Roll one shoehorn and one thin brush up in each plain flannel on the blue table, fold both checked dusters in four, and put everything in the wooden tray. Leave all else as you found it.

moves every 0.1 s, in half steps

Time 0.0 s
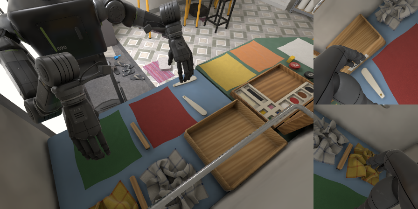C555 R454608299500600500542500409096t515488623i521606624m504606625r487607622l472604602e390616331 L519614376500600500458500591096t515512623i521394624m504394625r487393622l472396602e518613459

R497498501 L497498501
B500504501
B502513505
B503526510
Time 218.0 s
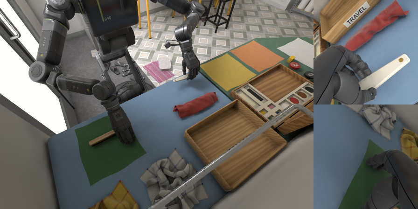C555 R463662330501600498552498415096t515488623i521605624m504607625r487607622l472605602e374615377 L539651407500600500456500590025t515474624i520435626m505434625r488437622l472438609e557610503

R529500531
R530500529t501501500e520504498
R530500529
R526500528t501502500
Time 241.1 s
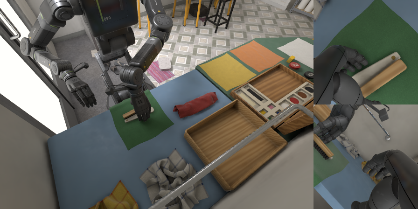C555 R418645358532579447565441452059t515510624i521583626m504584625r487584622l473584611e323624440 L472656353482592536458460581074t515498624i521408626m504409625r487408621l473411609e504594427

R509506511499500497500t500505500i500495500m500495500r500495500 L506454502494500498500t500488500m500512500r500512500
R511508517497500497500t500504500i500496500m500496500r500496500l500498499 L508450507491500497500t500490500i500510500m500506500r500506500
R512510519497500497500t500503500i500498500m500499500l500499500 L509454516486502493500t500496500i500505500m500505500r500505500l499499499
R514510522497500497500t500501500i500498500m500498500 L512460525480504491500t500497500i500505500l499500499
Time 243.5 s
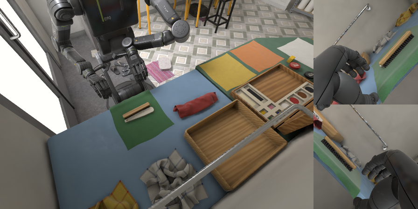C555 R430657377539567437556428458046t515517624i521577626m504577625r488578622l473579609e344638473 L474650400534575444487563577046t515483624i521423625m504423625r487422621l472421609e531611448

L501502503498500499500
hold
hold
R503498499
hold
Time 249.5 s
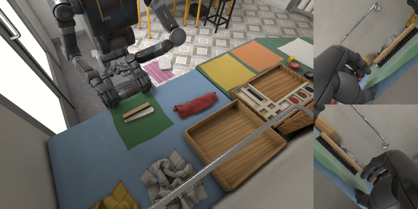C555 R441662365540564435550425457025t516529623i521567625m504570625r488566622l473568609e357648463 L479662388540565435485575565026t516472624i521433625m504431625r487434621l473432610e528627460

R500500500t500504499m500499500 Li500502500m500502500l500502500
R499500502t500503500i500499500m500499500 L501500503
R499500502m500499500r500499500 Lt500497500r500501500l500502500
Rt500502500i500499500m500499500l500499500 Lt500497500i500501500m500501500r500502500
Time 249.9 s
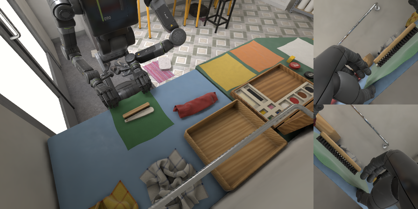C555 R441662365540564434550425458021t516531623i521566625m504568624r488564622l473566609e357648464 L479662388540565435485575565020t516469624i521435625m504433625r488437621l472435610e528627461

R500498500t500502500i500498500m500498500r500498500 Lt500497500i500501500m500501500
Rt500502500l500498500 Lt500497499i500502500m500502500r500502500l500502500
Rt500503500m500498500 Lt500497499i500502500m500502500
Ri500499500m500498500r500498500l499498500 Lt500496499i500502500r500501500
Rt500503499i500498500 Lm500501500r500501500l500501500
Rm500498500r500498500l500498500 Li500501500m500501500r500501500
R500500500t499503499i500498500l500498500 L502500501i500501500m500501500r500501500l500501500
Rr500499500 L501500503m500501500r500501500
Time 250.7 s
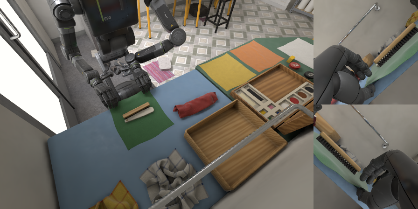C555 R441662365540564434550425457014t516534623i521562625m504564624r488561622l473562609e357648464 L479662388540565435485575565016t516467623i521438625m504436625r488439621l472437610e528627461

R500500500m500499500 Lt500496500i500501500m500501500r500501500l500501500
R499500502t500503500i500499500m500499500r500499500l500499500 L501500503m500501500r500501500l500501500
Ri500499500 Li500501500m500501500r500501500
R500500500t500504499i500498499m500499500r500499500 Lt499497499i500502500m500502500r500502500l500502500
R500500500t500504499i500497499m500498500r500498500l500499500 Lr500502500
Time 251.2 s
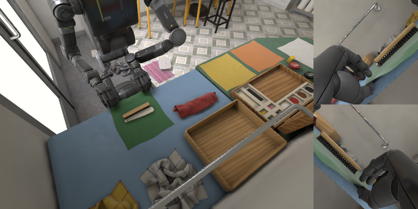C555 R440662366540564434550425458010t516537623i521561624m504563624r488560622l473561609e356648464 L479662389540565435485575565011t516465623i521439625m504437625r488441621l472439610e528627461

Rt500505499i500497500m500497500l500499500 Li500502500m500502500r500502500
Rt500501500i500499500m500499500l500499500 Lt500498500l501501500
Rt500499500m500499500r500499500l500498500 Lt500498500r500501500
Rt500500501m500499500r500498500l500498500 Lt500498500i500501500m500501500r500501500l500501500
Lt500497500m500501500r500501500l500502500
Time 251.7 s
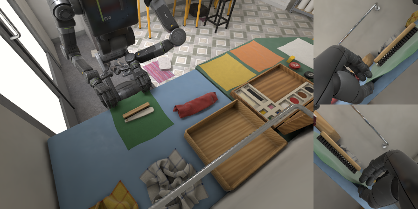C555 R440662366540564434550425458006t516539623i521558624m504561624r488557622l473559609e356647465 L479662389540565435485575565008t516463623i521441625m504439625r488443621l472441610e528627461

R503498499502500501500t500502500i500499500 Li500501500m500501500r500501500
R504490495507500504500m500499500l500499500 L504492495505500504500t500497499i500502500m500502500r500502500
R508480490513500506500i500498500r500499500 L506480489510500508500t500496499l500501500e511484491
R509474486514500509500m500499500l500499500 L509474486516498510500m500502500r500502500l500501500e515478488
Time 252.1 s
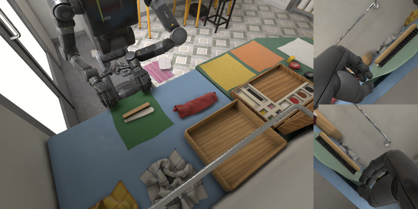C555 R440660365539568437552428454004t516540623i521557624m504560624r488556622l473558609e355648462 L479660389538568437483572567005t516462623i521443625m504441625r488445621l472442610e529626460

R508474488516500510500t500502499m500499500l500499500 L508474488518500510500t500496499i500501499l500502500
R508472490518500510500t500503499i500498500m500499500 L508472488518500510500t500497499i500502499m500502500r500501500
R508472490518500510500t500504499m500499500 L506472489516500510500t499502502i500501501m500502501r500503500l500504500
R504480493512500508500t500504499i500498500m500498500 L503480492511500506500t499502502m500504500r500505500l500506500
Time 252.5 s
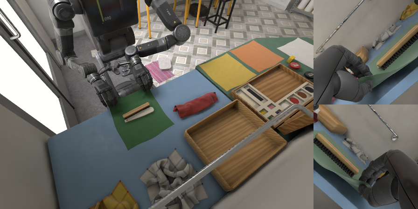C555 R442655363533577446557438446000t516542622i521556624m504558624r488555622l473557609e354649451 L480655386533577446478562575000t516459623i521444624m504443625r488446622l472445610e532622459

Rt500505498i500497499r500499500l500499500 Lt499501502i500502501m500504500l500506500
R502498501t501506498i499496498m500498499 L502498501t500497501i500505500m500505500r500505500
Rm500498499r500498500l500498500 Lt500495500i500505500m500504500
Ri499496499 Lt500494500i500506500m500505500
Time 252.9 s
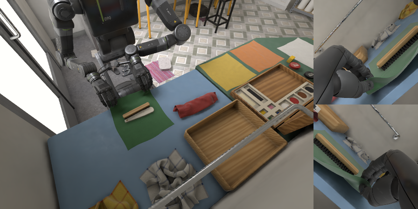C555 R442654363532579448558440445000t516543622i521556624m504557624r488554622l473556609e354649449 L480654386532579447478560577000t515460625i521447626m504448626r487452622l472450610e533621459

Lt500493499i500507498m500505499
Ri500495499 Lt501494499i500504499m500501499
Lt501489497i499506498m500503498
Lt502482495i499509497m500506498
L499500502t502480494i499511496m500507498
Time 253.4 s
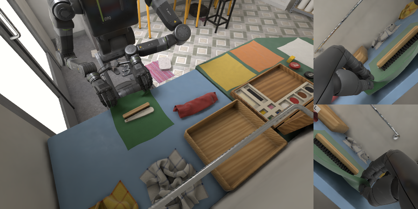C555 R442654363532579448558440445000t516543622i521556625m504556624r488553622l473555609e354649450 L480654386532579447478560577000t514459626i521449626m504449626r488453622l472451610e533621459

hold
hold
Lm501507497
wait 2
R504490495506500502500 L506492494507500504500
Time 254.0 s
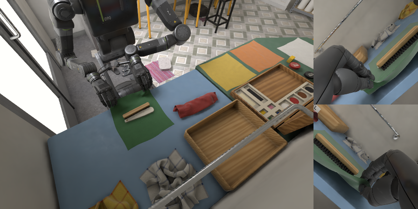C555 R442654363532579448558440445000t516543622i521556625m504556624r488553622l473555609e354649450 L480654386532579448478560577000t514458626i523450626m504450627r488453622l472451610e533621459

R508482488513500506500 L508484488514500509500
R513476481521500513500 L513476481521500513500e514472490
R514476477525500515500 L514474477525500515500e517468489
R515474475526500515500 L517472476526500515500e515468488
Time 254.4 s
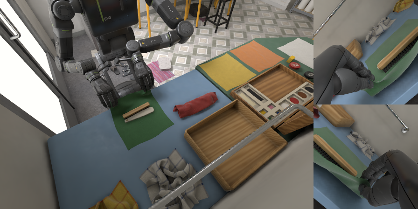C555 R444651360526587458562452438000t516543622i521556625m504556624r488553622l473555609e357649436 L482651383525587458473548584000t514458626i523450626m504450627r488453622l472451610e535616457

R516476478526500515500 L517476476526500515500e512470489
R517478476528500518500 L517480476526500515500e510472489
R515484474528500518500 L517484476526500515500e508474488
R516486472526500515500 L518486472526500515500e506474487
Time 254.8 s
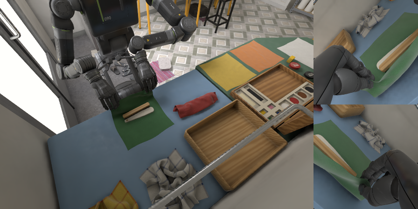C555 R447647354513597478567475430000t516543622i521556625m504556624r488553622l473555609e366648418 L485647378514597479468525592000t514458626i523450626m504450627r488453622l472451610e538611455

R518486472526500515500 L516486472526500515500
R518488472526500515500 L518488472526500517500
R519490470526500515500 L519490470526500517500
R520492471526500515500 L520492471526500515500t502481494
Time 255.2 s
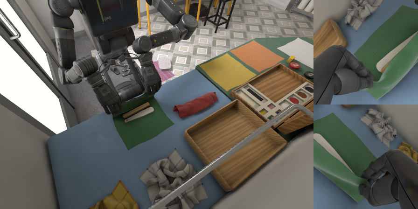C555 R450645349502600497568497427000t516543622i521556625m504556624r488553622l473555609e377643403 L489645372502600498467503594000t514458626i523450626m504450627r488453622l472451610e538606452

R520494471526500515500 L519494470526500515500
R519498469526500515500 L519500469526500515500
R520504467526500515500 L519504469526500515500
R522508467526500515500 L522508467525500515500
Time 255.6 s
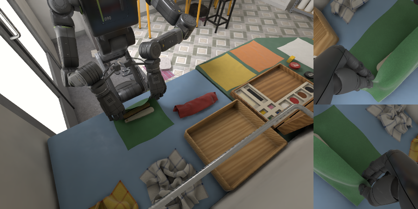C555 R454646342490598517568520429000t516543622i521556625m504556624r488553622l473555609e389636392 L492646366490598517468480593000t514457626i523450626m504449627r488453622l472451610e534603447

R521510469525500515500 L521510469524500517500
R519514470523500514500 L518516472525500515500
R515518474523500514500 L517518474525500515500
R517524476523500514500 L515524475523500514500
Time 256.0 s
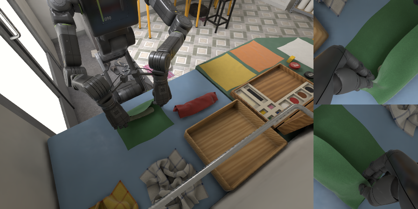C555 R458650337479592534565539434000t516543622i521556625m504556624r488553622l473555609e398628385 L496649360479591535471460587000t514457625i523449626m504449627r488453622l472451610e528600441

R513530479521500513500 L513530479521500513500
R508530488518500510500 L508532488518500510500
R503528497514500509500 L506530496514498507500
R502522501509500505500 L502522501509498505500e477492486
